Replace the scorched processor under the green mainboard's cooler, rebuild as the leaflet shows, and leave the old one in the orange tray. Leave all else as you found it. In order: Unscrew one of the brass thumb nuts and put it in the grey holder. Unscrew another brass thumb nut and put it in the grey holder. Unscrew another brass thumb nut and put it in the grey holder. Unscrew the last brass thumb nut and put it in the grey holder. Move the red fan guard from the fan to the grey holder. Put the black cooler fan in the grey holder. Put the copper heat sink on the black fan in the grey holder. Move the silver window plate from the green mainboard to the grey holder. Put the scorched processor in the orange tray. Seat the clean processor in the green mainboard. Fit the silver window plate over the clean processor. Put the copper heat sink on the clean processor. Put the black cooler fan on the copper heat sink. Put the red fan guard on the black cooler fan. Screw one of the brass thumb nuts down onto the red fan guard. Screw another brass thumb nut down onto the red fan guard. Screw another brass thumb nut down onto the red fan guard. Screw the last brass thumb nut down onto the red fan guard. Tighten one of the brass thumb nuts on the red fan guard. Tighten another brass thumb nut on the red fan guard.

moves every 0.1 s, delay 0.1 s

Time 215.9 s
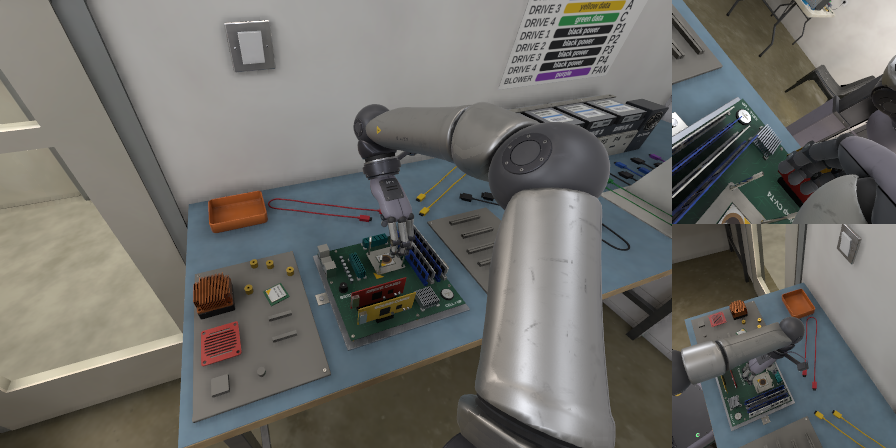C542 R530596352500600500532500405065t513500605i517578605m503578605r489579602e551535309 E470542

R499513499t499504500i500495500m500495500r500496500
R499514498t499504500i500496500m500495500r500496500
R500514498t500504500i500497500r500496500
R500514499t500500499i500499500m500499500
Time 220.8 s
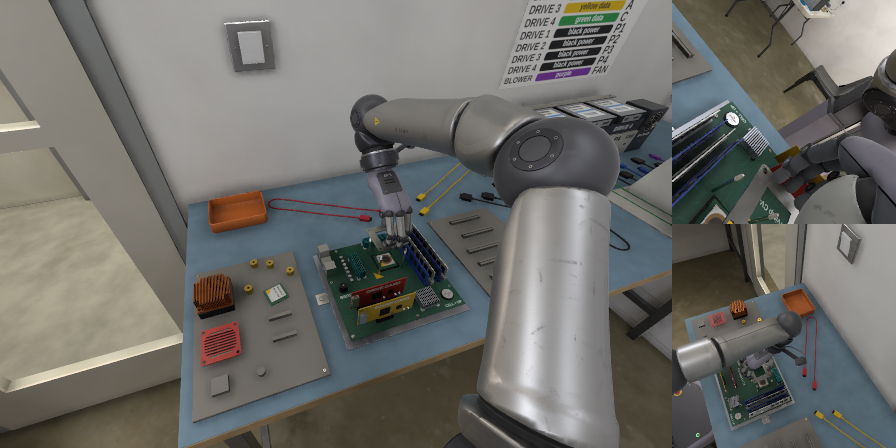C542 R528592350500600500532500405045t512511604i518567605m503570605r489563602e551533308 E470542

R458501469e488487492
R452502464e484486492
R449501462e481486492
R448501461e483492496
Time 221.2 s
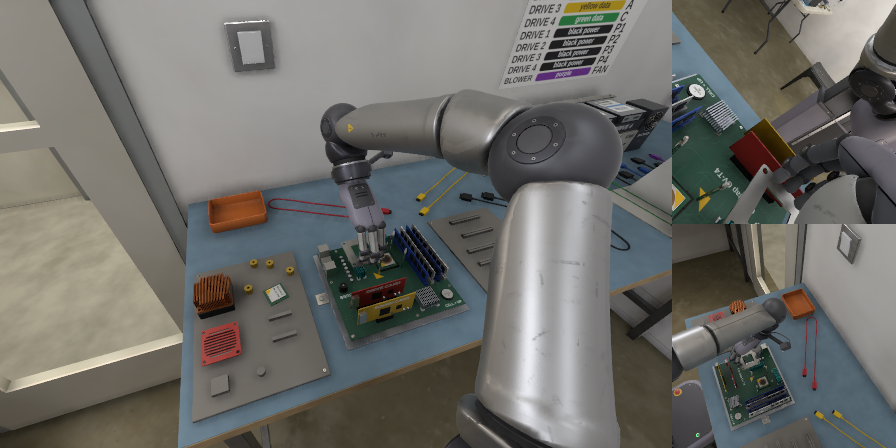C542 R515592340501600500532500405045t512511604i518567605m503570605r489563602e547529306 E470542

R448501461e488501503
R448503461e488506507
R450507463e487512511
R453514466e486518515
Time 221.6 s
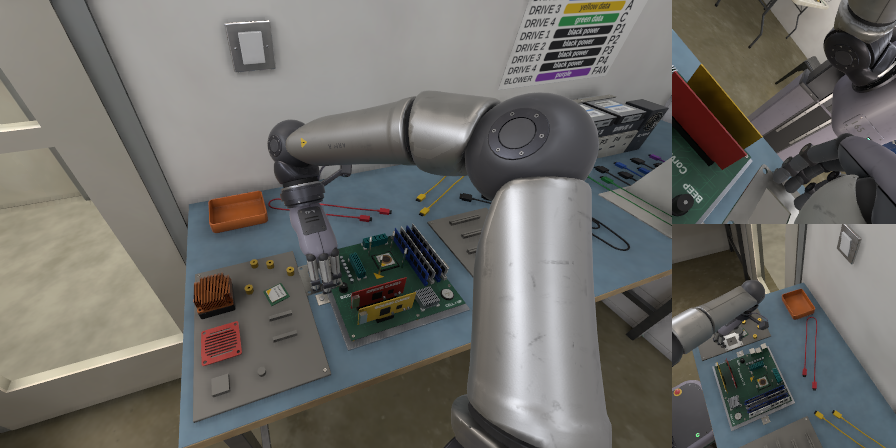C542 R496593327501600500532500405045t512511604i518567605m503570605r489563602e541528306 E470542

R466527475e491526520
R480538485e494527519
R492538494
R497531498
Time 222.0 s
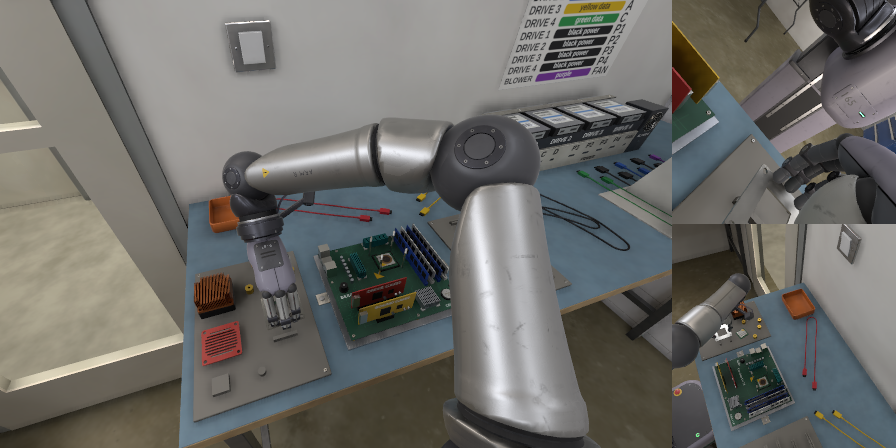C542 R483602317501600500532500405045t512511604i518567605m503570605r489563602e537535312 E470542

R499520499
R500513499e502509505
R500506499e503507504
hold
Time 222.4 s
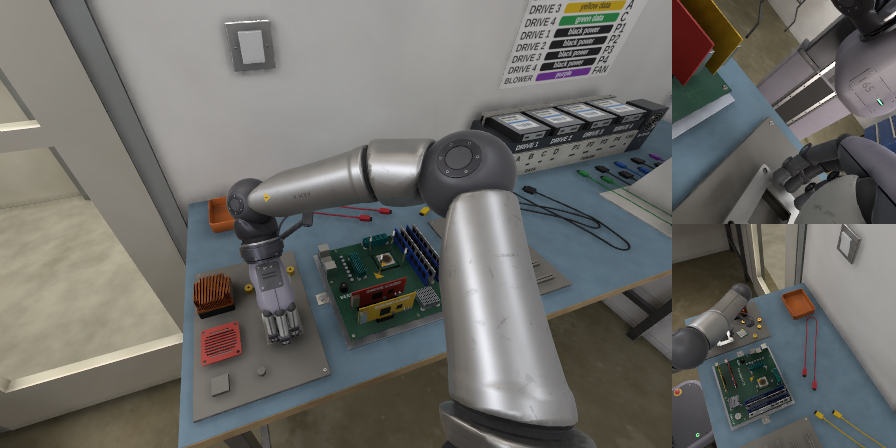C542 R483610317501600500532499405045t512511604i518567605m503570605r489563602e536540314 E470542

hold
hold
Rt502513498i500493499m500497499r500502500
R500498499t501505500i500498500m501500500r500505500
R500495499t501497500i500504500m500502500r500509500
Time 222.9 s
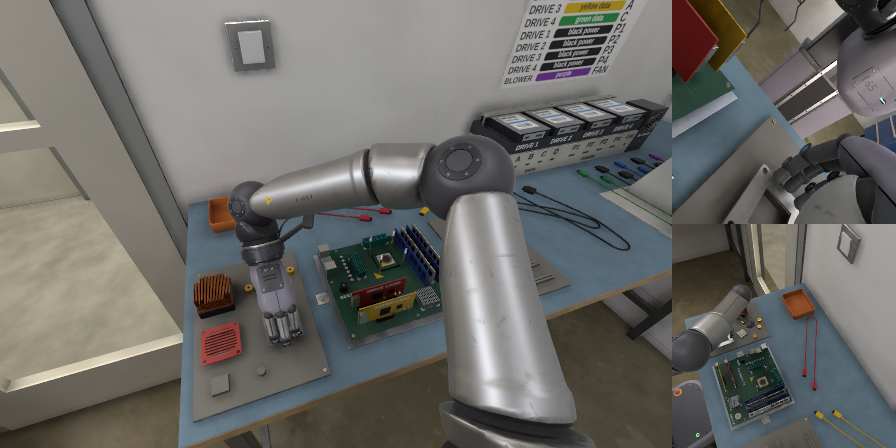C542 R483611317500600500532500405045t512511604i518567605m503570605r489564602e536541315 E470542

R499492499t501493500i500506500m500503500r500509500
R499487499i500506500
R499483499i500503500
R500475499
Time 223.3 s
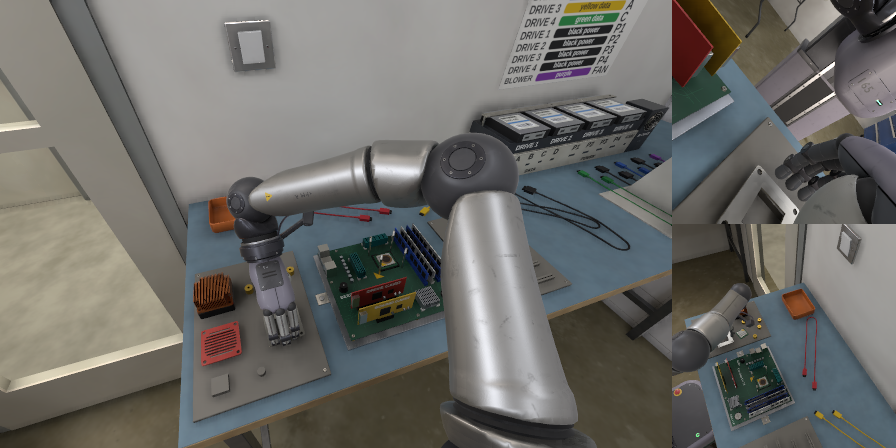C542 R483609317500600500532500405053t513507604i518573606m503573605r489573603e536540314 E470542

R500470499
R500471499
R499478498
R499487499
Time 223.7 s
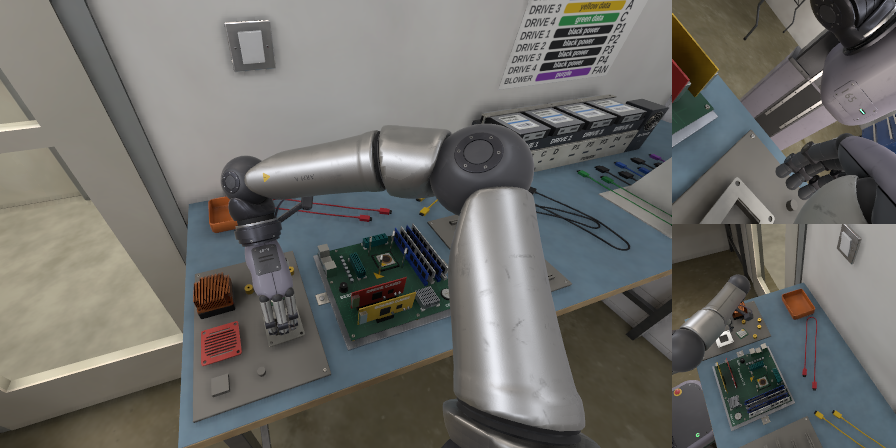C542 R483600317500600500532500405056t513505604i518574606m503573605r489574602e538537313 E470542

hold
hold
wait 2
Rt500498500i500502500m500496499r500499500
Rt500494500i498508500m500482492r500486496
